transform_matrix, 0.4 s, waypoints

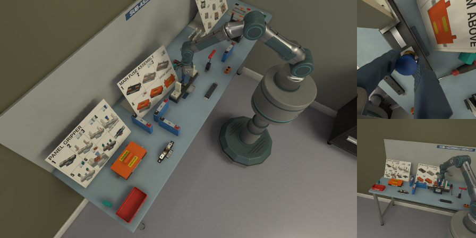R 522 452 131, 1 0 -100, 86 -50 1, 36. Base. Camera -131 1174 1334, 32 -35 -88, -66 -75 6
matrix: 0.504 0.864 0.010 0.522 0.864 -0.504 0.004 0.452 0.008 0.006 -1.000 0.131; gripper: 0.036
base: 0.000 0.000 0.000

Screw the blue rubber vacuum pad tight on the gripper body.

matrix: 0.507 0.862 0.001 0.521 0.862 -0.507 0.001 0.452 0.001 0.000 -1.000 0.130; gripper: 0.050
base: 0.000 0.001 0.000
